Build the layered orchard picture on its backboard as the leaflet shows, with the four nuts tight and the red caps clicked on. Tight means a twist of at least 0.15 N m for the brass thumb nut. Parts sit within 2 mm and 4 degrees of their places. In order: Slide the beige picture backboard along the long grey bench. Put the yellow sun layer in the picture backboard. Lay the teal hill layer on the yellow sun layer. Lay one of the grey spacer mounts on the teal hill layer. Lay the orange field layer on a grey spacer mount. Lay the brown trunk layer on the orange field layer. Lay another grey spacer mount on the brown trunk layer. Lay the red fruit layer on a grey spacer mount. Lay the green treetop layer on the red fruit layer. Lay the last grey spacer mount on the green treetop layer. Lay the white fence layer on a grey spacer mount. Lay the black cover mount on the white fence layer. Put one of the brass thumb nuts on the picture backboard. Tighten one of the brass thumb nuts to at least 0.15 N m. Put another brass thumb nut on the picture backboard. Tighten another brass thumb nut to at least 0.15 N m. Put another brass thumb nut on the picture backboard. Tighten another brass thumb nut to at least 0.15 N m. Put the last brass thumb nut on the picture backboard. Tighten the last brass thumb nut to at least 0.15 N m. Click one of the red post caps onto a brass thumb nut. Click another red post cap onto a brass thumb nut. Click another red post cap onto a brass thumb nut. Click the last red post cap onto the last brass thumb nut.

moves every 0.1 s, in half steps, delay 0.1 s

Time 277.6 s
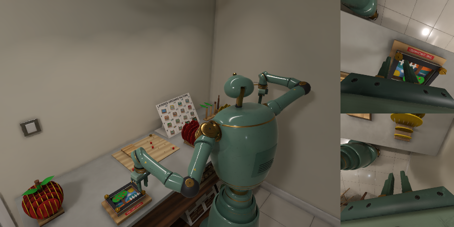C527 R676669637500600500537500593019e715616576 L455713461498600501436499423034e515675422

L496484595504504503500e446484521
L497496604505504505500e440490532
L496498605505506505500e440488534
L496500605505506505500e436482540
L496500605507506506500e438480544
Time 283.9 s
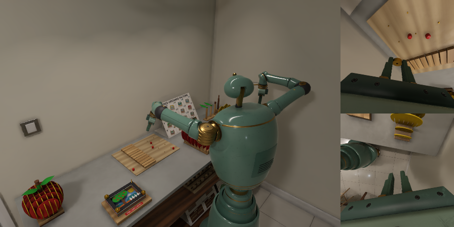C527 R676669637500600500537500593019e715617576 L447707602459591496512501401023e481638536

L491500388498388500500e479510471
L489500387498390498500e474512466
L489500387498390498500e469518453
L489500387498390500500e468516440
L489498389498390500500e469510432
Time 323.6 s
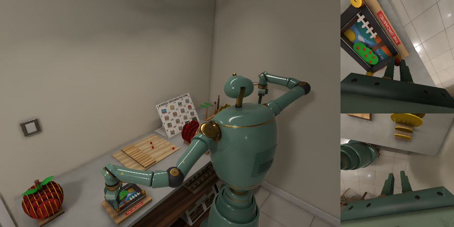C527 R676669637500600500537500593019e715617576 L427716431500600500496500400015e499667428

L496508499
L498510500
L500512500
L500512500
L500510500
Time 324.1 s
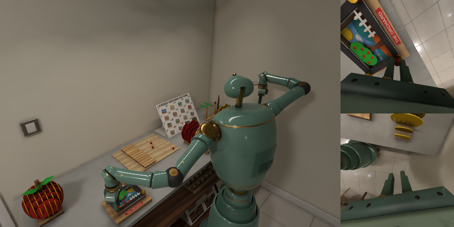C527 R676669637500600500537500593019e715617576 L426718431500600500496500400015e498668429

L500510500
L500510500
L500514500e501514504
L500518500
L498502500500500500500
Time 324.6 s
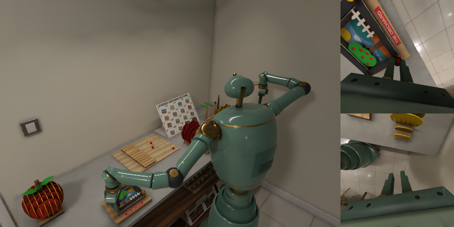C527 R676669637500600500537500593019e715617576 L426720431499600500496500400015e498670430

hold
hold
hold
hold
hold
L500498500
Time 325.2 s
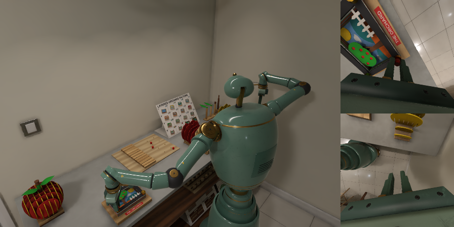C527 R676669637500600500537500593019e715617576 L426720431500600500496500400015e498670430

L500494500
hold
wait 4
L502498500
hold
hold
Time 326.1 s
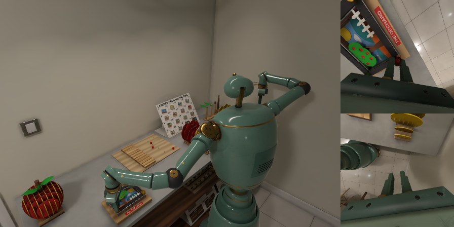C527 R676669637500600500537500593019e715617576 L426720431499600500496500400015e499670429

hold
L500498500
hold
hold
hold
L502498500500500500511
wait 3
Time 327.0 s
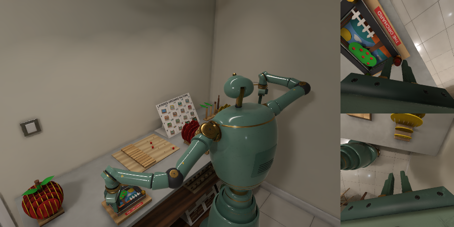C527 R676669637500600500537500593019e715617576 L426720431499600500496500400026e499670429

L500494500
L500470500
L502446509
L508442539500498500500
L514454570
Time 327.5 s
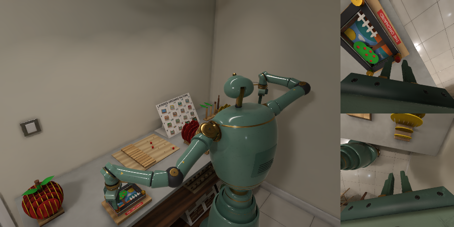C527 R676669637500600500537500593019e715617576 L426713432499600500496500400026e499667429

L518476592500498498500e496486499
L521494603e491492504
L523500605e486490507
L523500605500498498500e481488512
L523500607
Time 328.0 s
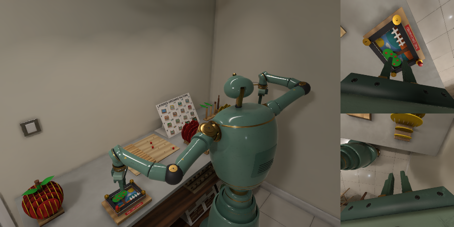C527 R676669637500600500537500593019e715617576 L432707459500600499498499400026e496662429

L523500607
L523502605502498498500
L523500607e462486533
L523500607
L521500606500498500500
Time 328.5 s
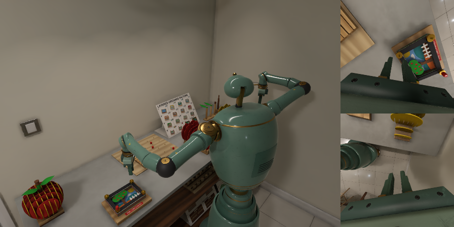C527 R676669637500600500537500593019e715617576 L438707488500600500499500400026e486656437

L521500605
L523500605502498500500
L523498605
L521498605
L521500605500498500500
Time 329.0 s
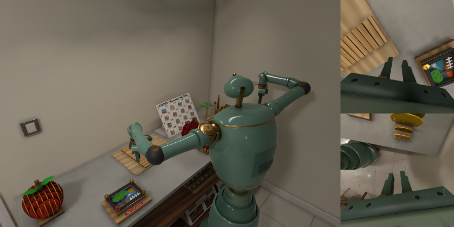C527 R676669637500600500537500593019e715617576 L444707517500600499501499400026e474650454

L521500605
L521498605e470474586
L521498605502498500500
L521496605
L521500603
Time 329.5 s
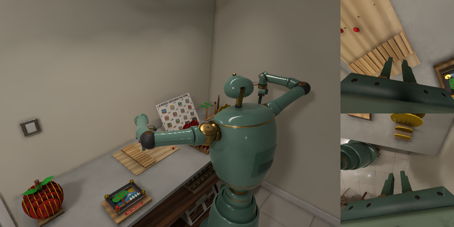C527 R676669637500600500537500593019e715617576 L449707544500600499502499400026e467644474

L521502603502498500500
L520506600
L516518587
L514534570502498500500
L509542547
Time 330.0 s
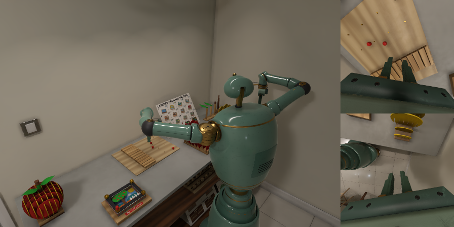C527 R676669637500600500537500593019e715617576 L455711573501600499504499400026e467644505

L504544527
L501546515
L500546508
L499538504e503512513
L500528500
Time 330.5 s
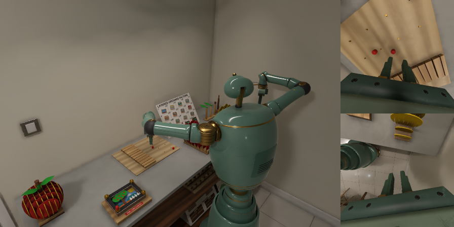C527 R676669637500600500537500593019e715617576 L457724579501600499504499400026e468649511

L500516500
L500508498
L500502498
hold
hold
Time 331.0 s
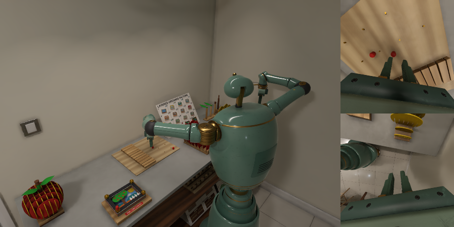C527 R676669637500600500537500593019e715617576 L456727579500600500504500400026e468650511

L502502502
L508512512
L512524521
L509530516
L505528507
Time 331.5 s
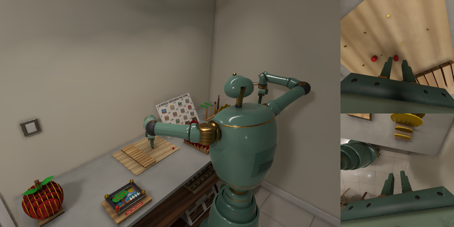C527 R676669637500600500537500593019e715617576 L458732583501600500504500400026e470653515

L502516500
L502506500
L500500500
hold
L500500498500498500474
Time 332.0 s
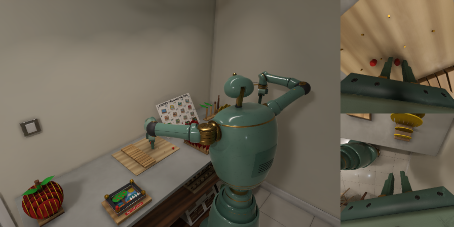C527 R676669637500600500537500593019e715617576 L458734583501600500504500400026e470654516

hold
hold
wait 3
L500494500
L500472500
L500442500
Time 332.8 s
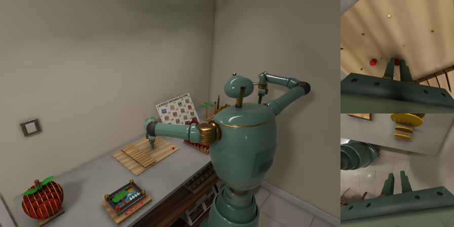C527 R676669637500600500537500593019e715617576 L458732583500600500505500400015e470653515

L500416498
L497400493
L488408469e491450463
L476430440
L467460415
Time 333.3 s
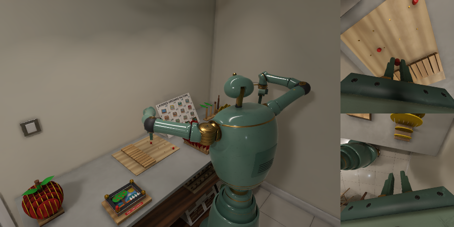C527 R676669637500600500537500593019e715617576 L456709576500600500505500400015e467642505

L462486400
L459500395
L459502395
L461500394
L461500394
